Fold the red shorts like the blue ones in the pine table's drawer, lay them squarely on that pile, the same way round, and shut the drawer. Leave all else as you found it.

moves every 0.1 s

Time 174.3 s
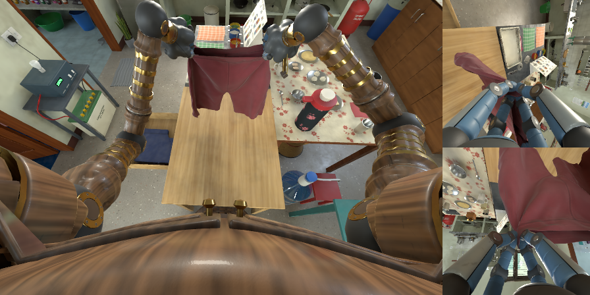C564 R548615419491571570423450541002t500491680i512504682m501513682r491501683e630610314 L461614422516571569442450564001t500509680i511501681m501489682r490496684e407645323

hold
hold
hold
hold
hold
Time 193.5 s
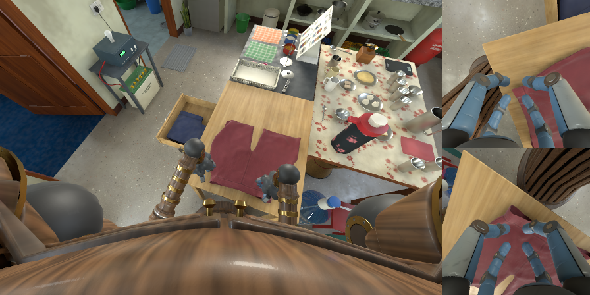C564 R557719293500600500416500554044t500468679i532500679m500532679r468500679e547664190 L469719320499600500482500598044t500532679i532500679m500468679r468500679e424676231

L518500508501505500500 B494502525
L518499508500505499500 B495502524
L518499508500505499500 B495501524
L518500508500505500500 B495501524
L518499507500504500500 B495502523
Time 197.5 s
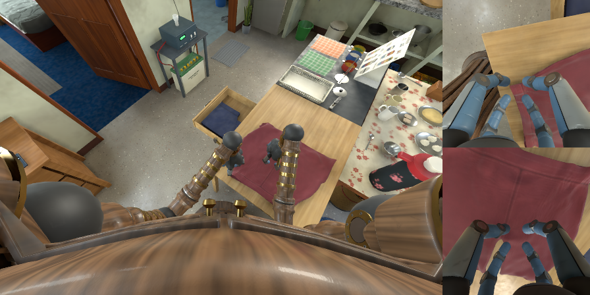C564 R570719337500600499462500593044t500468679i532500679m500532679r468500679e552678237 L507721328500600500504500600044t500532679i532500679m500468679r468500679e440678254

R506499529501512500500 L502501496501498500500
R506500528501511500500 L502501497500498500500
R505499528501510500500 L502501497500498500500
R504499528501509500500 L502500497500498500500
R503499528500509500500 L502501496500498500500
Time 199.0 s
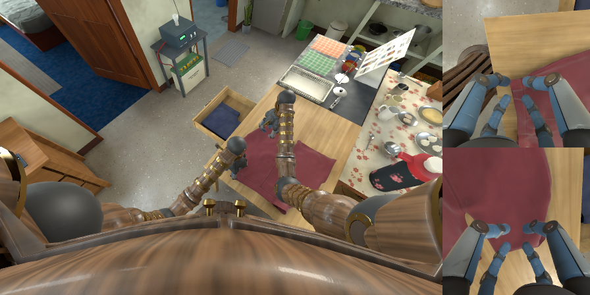C564 R572721385500600500517500599044t500468679i532500679m500532679r468500679e563671282 L512723324500600500493500600044t500532679i532500679m500468679r468500679e440678253

R494501527501509500500 L502501497
R493501526501509500500 L502501496500498500500
R492502526501508500500 L502500496500498500500
R492502526501508500500 L502500497500498500500
R491501526501509500500 L501501497500498500500
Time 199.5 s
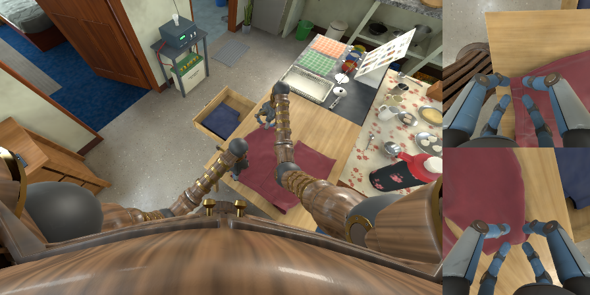C564 R569722400500600500533500594044t500468679i532500679m500532679r468500679e563665295 L513724323500600500489500599044t500532679i532500679m500468679r468500679e440678252

R490501525501509500500 L501501497500498499500
R490502524501509500500 L502501496500498499500
R490502522501509500500 L502501497500498500500
R494500513
hold
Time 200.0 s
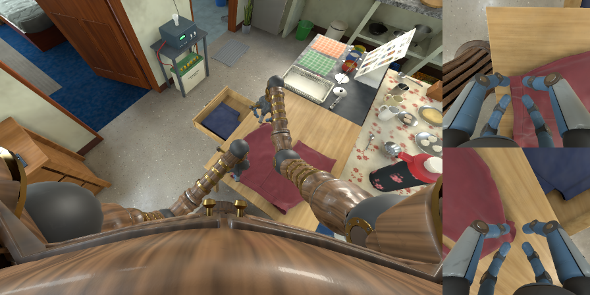C564 R565724411500600500546500589044t500468679i532500679m500532679r468500679e562658306 L514725321500600500487500599044t500532679i532500679m500468679r468500679e440678252

L499499498
R499498498500500500500
R499499499
hold
hold
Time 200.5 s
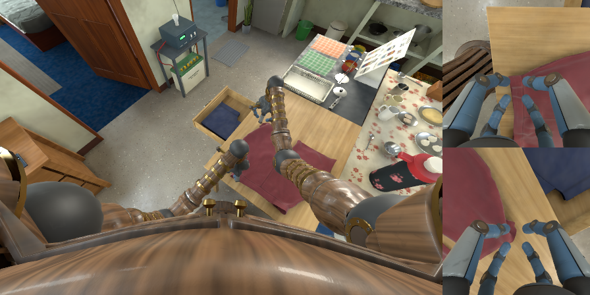C564 R565724411500600500546500589044t500468679i532500679m500532679r468500679e562658307 L514725321500600500487500599044t500532679i532500679m500468679r468500679e440678252

hold
R499498498 L499499498
hold
R499498498
hold
L499500499
hold
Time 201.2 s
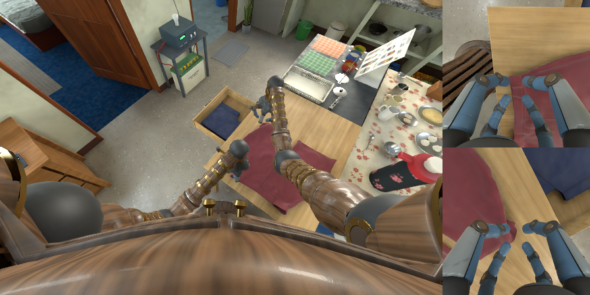C564 R565723411500600500546500589044t500468679i532500679m500532679r468500679e562658306 L514725321500600500487500599044t500532679i532500679m500468679r468500679e439678252

R498502500t500505500i495500500m500495500r504500500 L499502498
R495507500 L498507497
R494511500t500505500i495500500m500495500r504500500 L498511496
R494511500t500504500i495500500m500495500r505500500 L498512496
R496510500t500501500i499500500m500499500r502500500 L498511496
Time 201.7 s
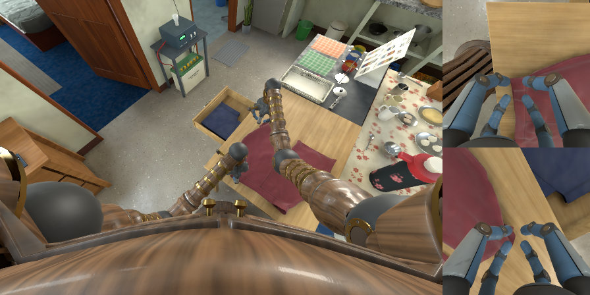C564 R563728411500600500546500589032t500475679i526500679m500526679r474500679e561658307 L513730320500600500487500599044t500532679i532500679m500468679r468500679e438678250

R497510500t500506498i492500497m500492497r507500497 L499510497
R497510500t500501500i498500500m500498500r502500500 L499509497
R498509499t500504498i494500497m500493497r506500497 L499508497
R499508498t500509496i487500494m500487493r513500494 L499508498
R500508498t500499501i502500501m500502501r499500501 L500507499
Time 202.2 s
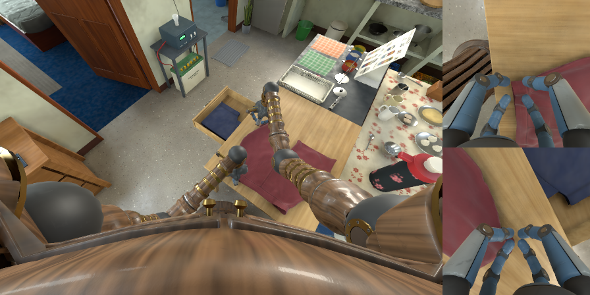C564 R562734411500600500546500589018t500480677i518500676m500518676r481500675e560658307 L513734319500600500487500599044t500532679i531500679m500468679r468500679e437678249

R500507497 L500506499
R501506497 L499506499
R501506497 L499506499
R501506497 L499505500
R501505497 L499505499
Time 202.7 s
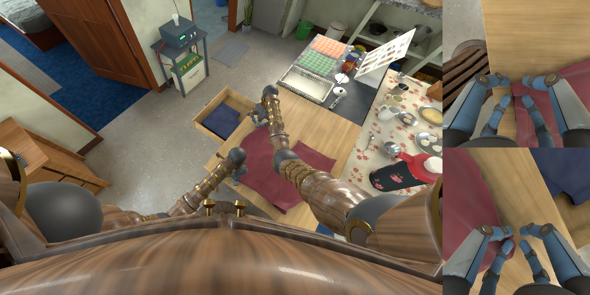C564 R562738410500600500546500589027t500477679i524500678m500523679r477500678e561658306 L513738319500600500487500599044t500532679i532500679m500468679r468500679e437678249

R502504497 L500504499
R502503497 L500504499
R502503497 L499504499
R501502497 L499503499
Rr499500501
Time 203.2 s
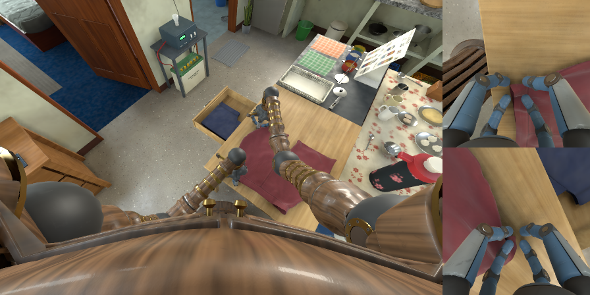C564 R564740409500600500546500589027t500477679i524500678m500523679r478500678e561659306 L514740319501600500487500599044t500532679i531500679m500468679r470500678e437678249

hold
Rr498500502 Lr498501502
Rt500499500r497500502 Lt500499500
Rt500501500m500499500r499500501 Lt500495500i495500500m500505500r502500501
Rt500508496i489500495m500489494r509500495 Lr503500501
Rt500516492i479500489m500478488r520500489 Lt500495500i495500500m500506500r503500501
Rt500519489i473500484m500473484r526500484 Lt500496500i496500500r504501501
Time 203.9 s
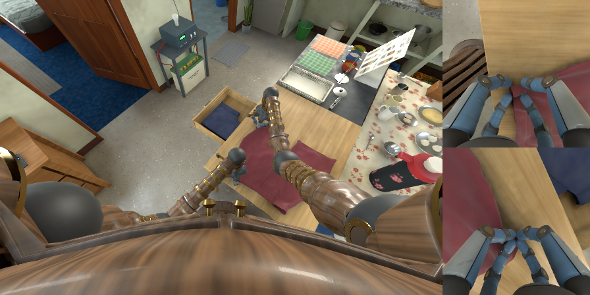C564 R564740409500600500546500589005t500486674i511499673m500511672r489501673e561659305 L514740319501600501487500599034t500527679i527500679m500473679r472499678e437678248

Ri482500489m500482489r518500489 Lt500496498i494500497m500507497r505501498
Rt500509495i488501492m500487492r514499491 Lt500489494i483500491m500517491r516501492
Rt500507496i490501494m500490494r512499493 Lt500483491i475500486m500525486r524500487
Rt500506497i492501496m500492496r510499495 Lt500487494i481500490m500520489r519500490
Rt500505498i494501497m500493497r508499496 Li490500495m500511494r511500494
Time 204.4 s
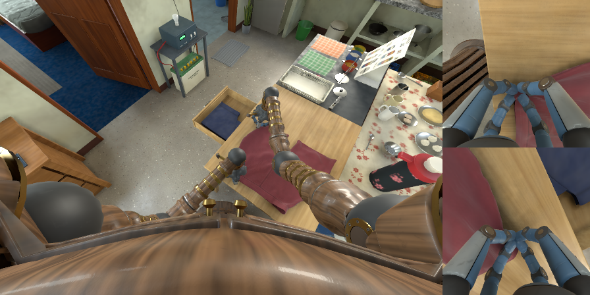C564 R564740409500600500546500589004t500486675i511499673m500510673r489501674e561659305 L513740319500600500487500599008t500515674i509502671m500487673r486500673e437678248

Rt500510494i487501491m500486491r515499490 Lt500491496i489498494m500515492r514500492
Rt500512493i485501490m500484490r517499489 Lt500490495i488498493m500516491r515500491
Rt500512493i484501490r518499489 Lt500490494m500517490r516500490
Rm500484490 Lt500489494i488498492m500517489r517500490
Rt500512493
Rt500513492m500484489r518499488 Li488498492
Ri484502489m500483489 Li487499492m499518489
Lt500489493r517500489
hold
Li488498492
hold
R499498500 L499498499
R499495503 L500496499
R498493504 L500495499
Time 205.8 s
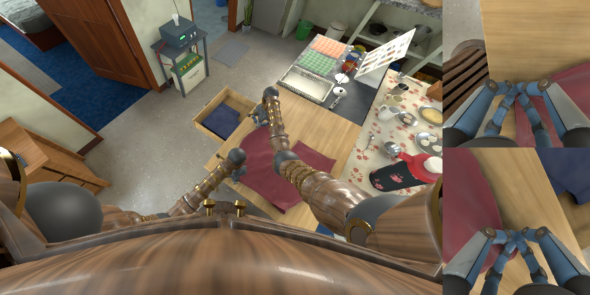C564 R563739410500600500546500589002t500487675i510498673m500509673r489501674e561659306 L513740319500600500487500599006t500514675i507502671m501488673r486500674e437678248

R498492504 L500494499
R498492504 L500494499
R498492505 L500494498r518500489
R498493505 L500493498
R498493504 L500493499
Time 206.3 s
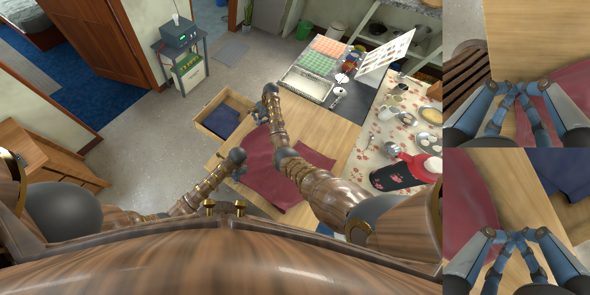C564 R563736413500600500546500589002t500487675i510498673m500509673r489501674e561657309 L514737319500600500487500599006t500514675i507502671m501488673r486500674e437678249

R498494502 L500495499t500488493
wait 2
Lm499518489
hold
R500499502 Li487498492
R499498506 Lm499518488
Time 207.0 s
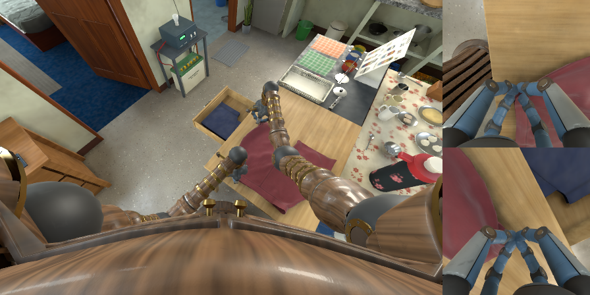C564 R562735414500600500546500589002t500487675i510498673m500509673r489501674e561656310 L514735319500600500487500599006t500514675i507502671m501489674r486500674e437678249

R498497510
R498497510 Lt500488493
R498497510
R498497510
R498498509
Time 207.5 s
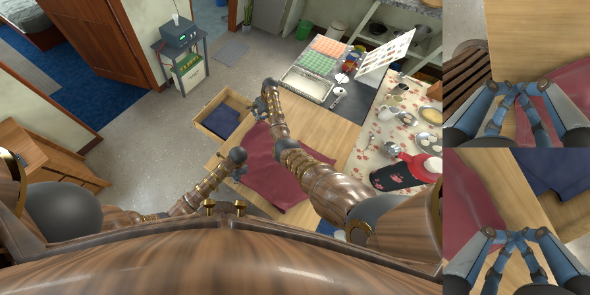C564 R562734420500600500546500589002t500487675i510498673m500509673r489501674e560650316 L514735318500600500487500599005t500514675i507502671m501489674r486500674e437678249

R498497510 Lm499519488r519500488
R498497510
R499497510
R499498507
hold
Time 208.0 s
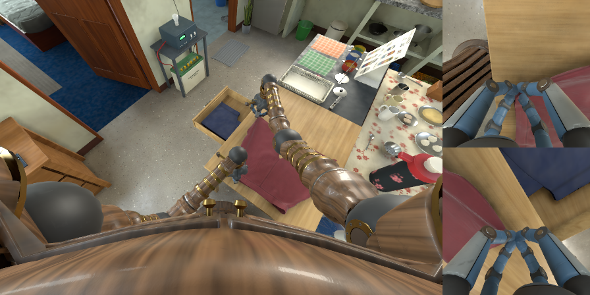C564 R561733426500600500546500589002t500487675i510498673m500509673r489501674e560644323 L514735318500600500487500599005t500514675i507502671m501489674r486500674e437678249

R500498499501500500500 Lt500487492
R500498499
hold
Li487498491
hold
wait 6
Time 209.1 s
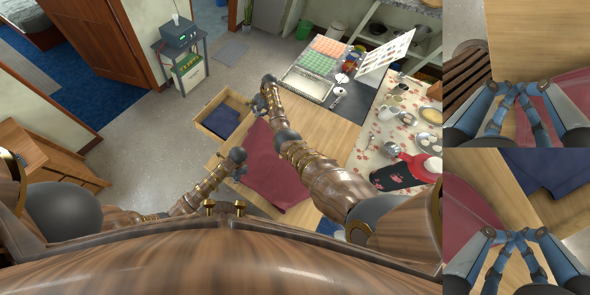C564 R561733426500600500546500589002t500487675i510498673m500509673r489501674e560645322 L514735318500600500487500599005t500514675i507502671m501489674r486500674e437678249

Le504500498
hold
hold
hold
Le504500498
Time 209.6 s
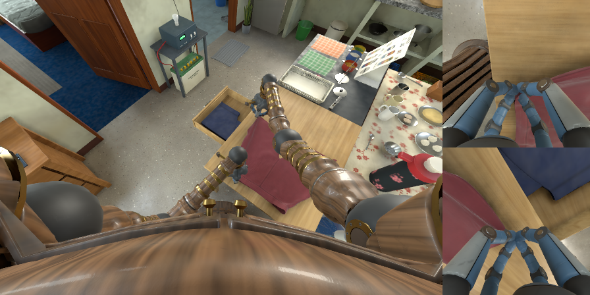C564 R561733426500600500546500589002t500487675i510498673m500509673r489501674e560645322 L514735318500600500487500599005t500514675i507502671m501489674r486500674e438678248

hold
hold
Le504500498
hold
hold
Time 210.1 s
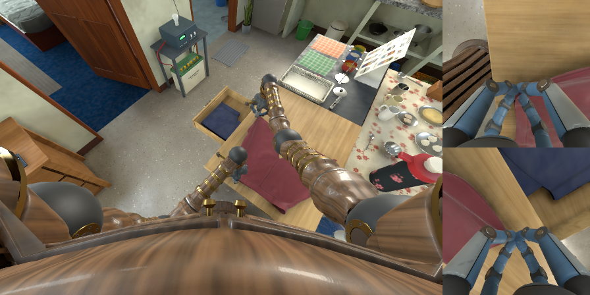C564 R561733426500600500546500589002t500487675i510498673m500509673r489501674e560645322 L514735319500600500487500599005t500514675i507502671m501489674r486500674e440678246

Le504499498
hold
hold
Le504500498
hold
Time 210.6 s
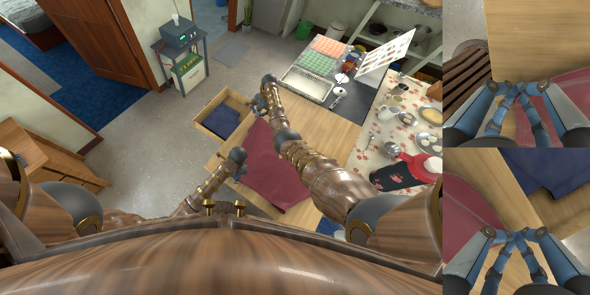C564 R561733426500600500546500589002t500487675i510498673m500509673r489501674e560645322 L514735318500600500487500599005t500514675i507502671m501489674r486500674e441678244

Le505500498
hold
Le505500498
hold
Le506499497
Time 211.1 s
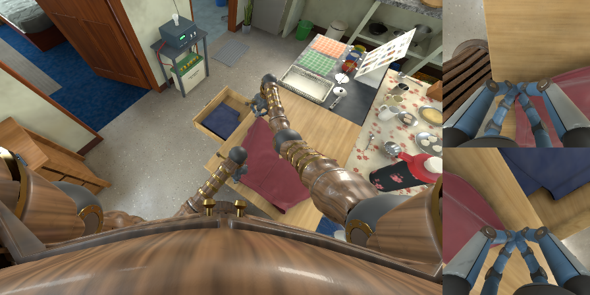C564 R561733426500600500546500589002t500487675i510498673m500509673r489501674e560645322 L514735319500600500487500599005t500514675i507502671m501489674r486500674e443677242

hold
Le506499497
Le508499496
Le508499495
R500497498 L499499499e507499496
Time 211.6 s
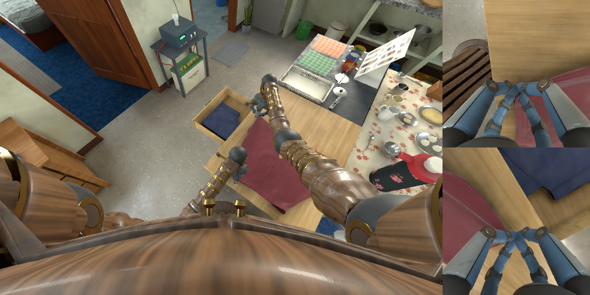C564 R561733426500600500546500589002t500487675i510498673m500509673r489501674e560645322 L514735319500600500487500599005t500514675i507502671m501489674r486500674e447677239

R501492497 L500496498e504500500
R503487497501500501500 L501492497
R504484496e507502497 L502490497
R505482495e507502497 L502490497
R505481495501500501500 L503490496
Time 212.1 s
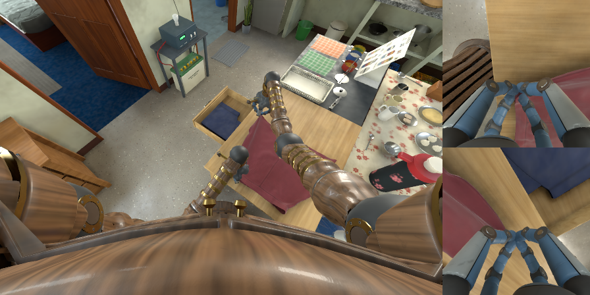C564 R563727425499600501546499589002t500487675i510498673m500509673r489501674e562648319 L515732318500600500487500599005t500514675i507502671m501489674r486500674e448677238

R506481494 L503489496
R507480493500500501500 L503489496
R508480493500500501500 L504489495
R509480492501500501500 L505488494
R510478491501500502500 L505488494
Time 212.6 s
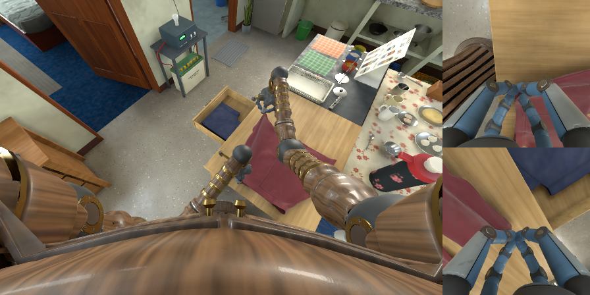C564 R568716421497600503546499589002t500487675i510498673m500509673r489501674e565652314 L518726316500600500487500599005t500514675i507502671m501489674r486500674e447677241

R510478490 L505488494
R511478490500500501500 L506487494
R513478489501500501500 L507487493
R514478489501500501500 L508488492
R515479488501500502500 L508488491
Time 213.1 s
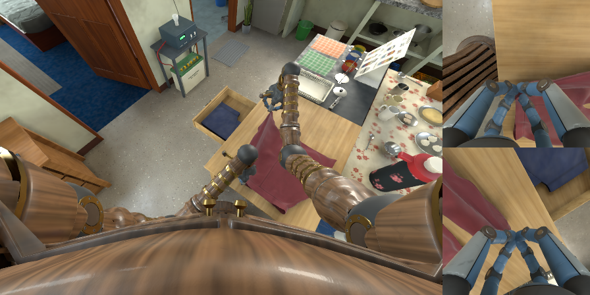C564 R574706416494600506546498589002t500487675i510498673m500509673r489501674e567655310 L521720313500600501487499599005t500514675i507502671m501489674r486500674e446677247

R517480486 L509488491
R518480485500500501500 L509489491
R518481485501500502500 L510489491
R519483485 L511490491e489498537
R519484485501500501500 L511491491e483495550
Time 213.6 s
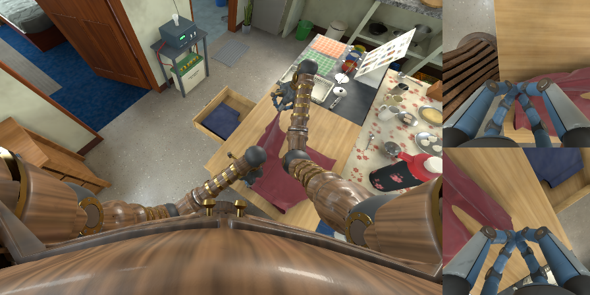C564 R584695408491599508546497589002t500487675i510498673m500509673r489501674e571658306 L528713308500600501487499599005t500514675i507502671m501489674r486499674e442677260

R521484484501500502500 L510492490e485493551
R521486483 L511492489e493492541
R519489484500500501500 L511493489e500494527
R515491487501500501500e516500494 L509495492e503496516
R513493489e527499492 L507496493e503497511
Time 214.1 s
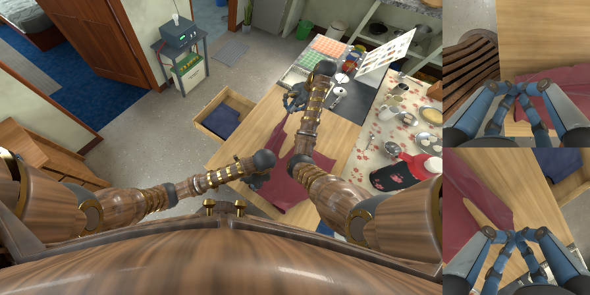C564 R595688400488599510546496589002t500487675i510498673m500509673r489501674e576660301 L534710303499600501487499599005t500514675i507502671m501489674r486499674e439674278

R514493488500500501500e532497490 L507496492e503496512
R518493485501499502500e533498487 L510496491e505495517
R522493483e533498484 L512496489e508494517
R525495480501500502500e530498483 L514496488
R526495479501500503500e526499482 L515497487
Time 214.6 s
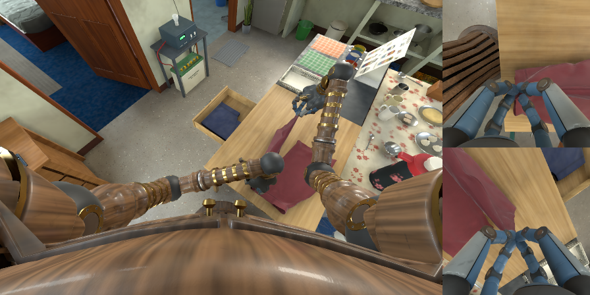C564 R606685392486598512546496589002t500487675i510498673m500509673r489501674e593660292 L540708298500600500487500599005t500514675i507502671m501489674r486499674e443672285

R527497478501500503500e522500483 L515498487
R528499478501500502500e518500483 L515499486
R527501478501500502500e513501484 L515500486
R527502478501500502500e510502485 L515502487
R527504479501500502500e508502486 L515502487
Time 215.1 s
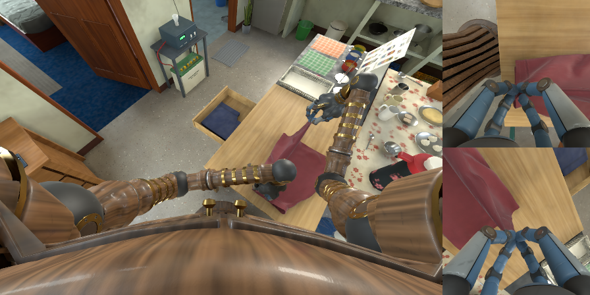C564 R621686381482597514546496589002t500487675i510498673m500509673r489501674e600661282 L549708292499600500487500599005t500514675i507502671m501489674r486499674e450669289

R527506479502500502500 L516503487
R526508479 L515504487
R526510479501500501500 L514505486
R526511479501500502500 L514506487
R525512480501500502500 L514507488
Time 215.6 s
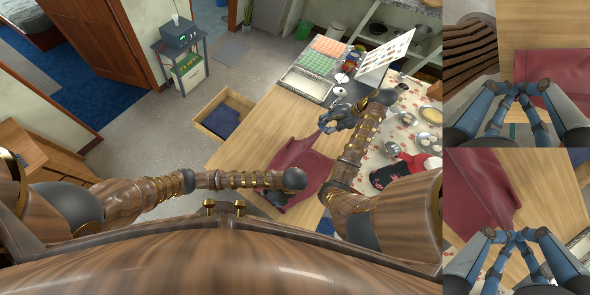C564 R636691370478596517546495589002t500487675i510498673m500509673r489500674e602663274 L558711285499600500487499599005t500514675i507502671m501489674r486499674e458667291

R524513481501500501500 L514507488
R523514481501500501500 L513508488
R522515481501500501500 L512508489
R520516483501500501500 L511509490
R519516484501500501500 L511510490
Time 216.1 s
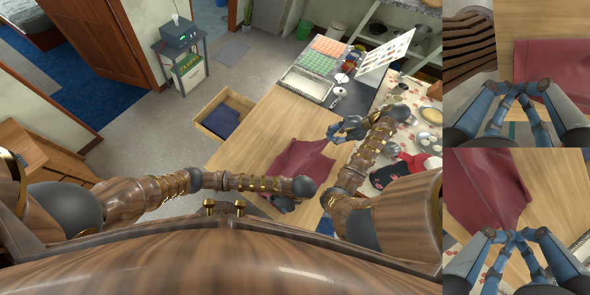C564 R648700360474595519546495589002t500487675i510498673m500509673r489500674e603664269 L566716279499600500487500599005t500514675i507502671m501489674r486499674e464665292

R519517484502501501500 L510510490
R518517485502501501500 L509509491
R517517486501500501500 L509510492
R515517487501500501500 L509510492
R514517488501500501500 L507510492
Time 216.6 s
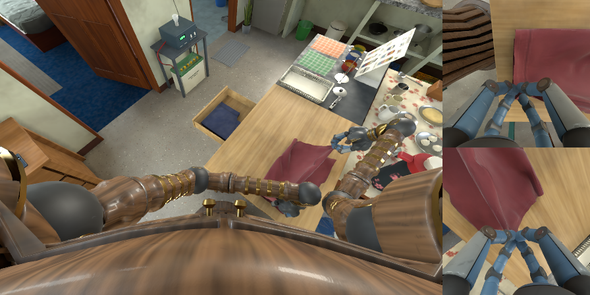C564 R657709353472594521547494588002t500487675i510498673m500509673r489500674e604664266 L571721275499600500487500599005t500514675i507502671m501489674r486499674e470663291

R513517489501500501500 L506510492
R512517489501500501500 L506510493
R511516490e508497496 L505510494
R510515491501500500500 L505509495
R509515492502500500500 L504508495
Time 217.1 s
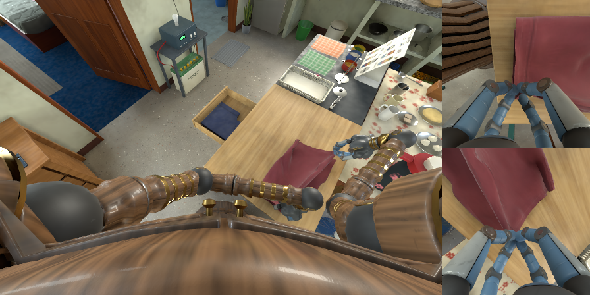C564 R665720347469592523547494588002t500487675i510498673m500509673r489500674e607663263 L575727272500600500487500599005t500514675i507502671m501489674r486499674e473662290

R508515493501500501500 L504508495
R508514493501500501500 L503508496
R507513494 L503507496
R505512494501500500500r518500488 L502507497
R505511495 L502507497
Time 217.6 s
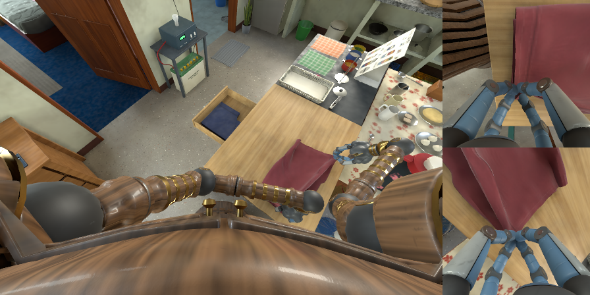C564 R669728344467591525547493588002t500487675i510498673m500509673r489500674e609662263 L578731270500600500487500599005t500514675i507502671m501489674r486499674e475662289

R504510496501500501500 L501506497
R503508497 L501505497
R502505497 L500503498
hold
hold
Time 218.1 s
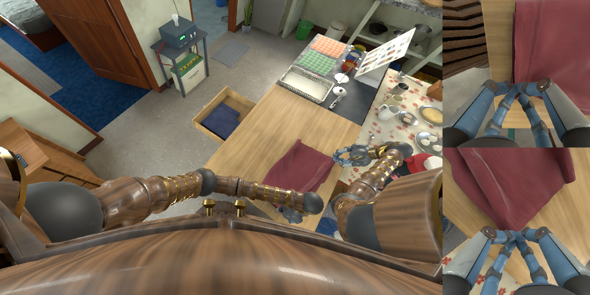C564 R671733343466590526547493588001t500488675i510499673m500509673r491499673e610661263 L579734269500600500487500599005t500514675i507502671m501489674r486499674e476662289

Rt500497504i506501506m500506506r495501506
Rm500505506
Rt500500503i504501505m500503504r498501504
Rt500504501i498501502m500497501r503500501
Rt500505500i495500500m500495500r505500500
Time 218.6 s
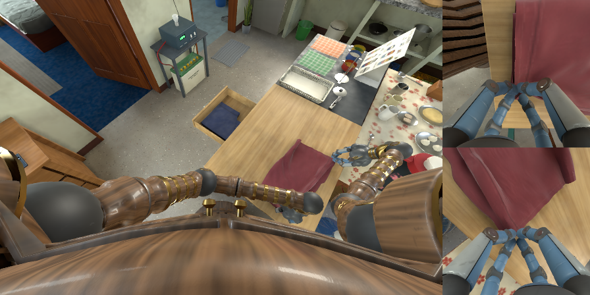C564 R671733343466591526547493588007t500487679i515500679m500513679r487500679e610661263 L579734269500600500487500599005t500514675i507502671m501489674r486499674e476662289

Rt500506500i494500500m500495500r506500500
Rt500506499i493500499m500494499r507500499
Rt500507499i492500500m500492501r509500501 L499500499
R500500498t500509499i490500499m500491500r510500499 L500502498
R501502497t500510498i488500497m500489497r511499497 L500502498
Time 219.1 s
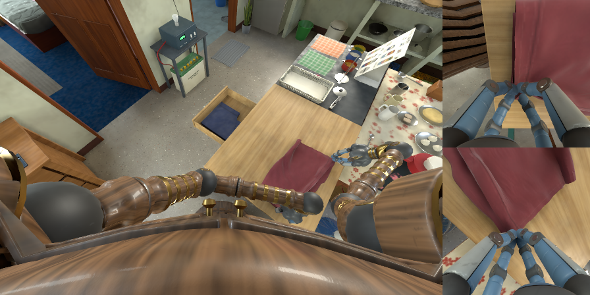C564 R671733343466591526547493588003t500489682i512500683m500512684r489501684e610661263 L579735269500600500487500599005t500514675i507502671m501489674r486499674e477662289

Rt500515491i478500489m500478489r522499489
R499499499t500523485i466500481m500466480r534499480
Rt500527481i459500475m500458474r542499474
Ri460500474
R499499499i460500474
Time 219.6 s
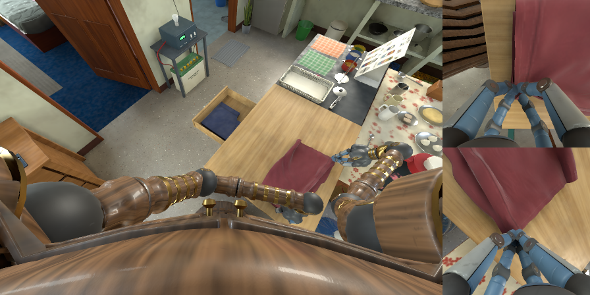C564 R671734342466591526547493588000t500490682i510499684m500508683r491499683e610661263 L579735269500600500487500599005t500514675i507502671m501489674r486499674e477662289

hold
hold
R501501498t500520487i470502481m499471482r531501481 L500502499t500492495i493498495m499513491r514501492
R503503497t500513492i480502489m499482490r520501489 L501504499t500500499i503498502m499502499r504501499
R503496497t500501497i501502497m499500496r501501495 L501496498t500512503i519498507m498486504r488501504
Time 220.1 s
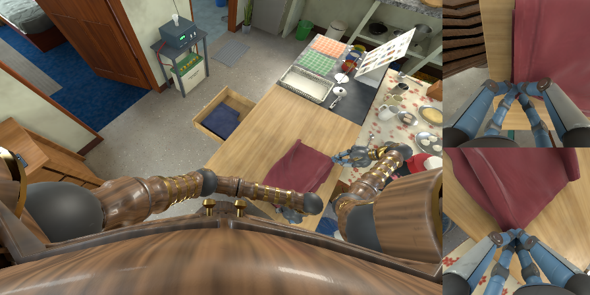C564 R672735342466591526547493588000t500488682i511498684m500507682r490498684e611661263 L580736269500600500487500599008t500516676i509501672m502488675r486499675e477661289

R502484497t500492500i507502496m500510498r492502497 L500485498t500520504i527498508m498477505r480501505
R501478497t500489499i512502496m500507494r487502496 L499479499t500520503i524499506m499476504r478501504
R501478497t500485499i515501497m500518497r484501498 L498478500t500510501i513500502m500487502r488500502
R501478498t500484498i518501499m500521500r482500499 L499479499t500502500i504500500m500496500r496500500
R501478498t500489498i514500500m500518501 L499480499
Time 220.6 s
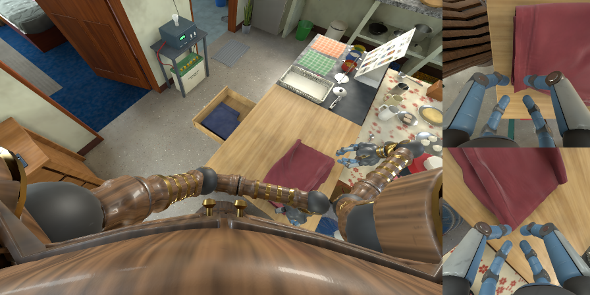C564 R674724341467591526547492588038t500470680i528500679m500527679r472500679e611661263 L580725269500600500487500599050t500535679i534500679m500465679r466500679e478661290

R501485498r492500500 L499486499r501500500
Lt500499500
Ri501500500
hold
L498499501t500502500i502500500m500498500r498500500
L489497512t500506500i506500500m500494500r494500500
